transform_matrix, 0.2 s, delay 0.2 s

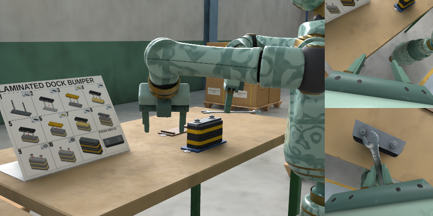R 371 -55 146, 12 5 -99, 33 -94 0, 18. L 374 495 193, 23 -52 -82, -91 -41 -1, 72. Base. Camera -14 1343 403, 41 -89 -17, -91 -42 0
right matrix: 0.936 0.330 0.120 0.371 0.327 -0.944 0.045 -0.055 0.128 -0.003 -0.992 0.146; gripper: 0.018
left matrix: 0.331 -0.914 0.235 0.374 -0.753 -0.406 -0.518 0.495 0.568 -0.006 -0.823 0.193; gripper: 0.072
base: 0.000 0.000 0.000

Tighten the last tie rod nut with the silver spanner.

right matrix: 0.889 0.442 0.122 0.382 0.438 -0.897 0.062 -0.049 0.137 -0.001 -0.991 0.134; gripper: 0.000
left matrix: 0.331 -0.914 0.235 0.373 -0.753 -0.406 -0.518 0.495 0.569 -0.006 -0.823 0.193
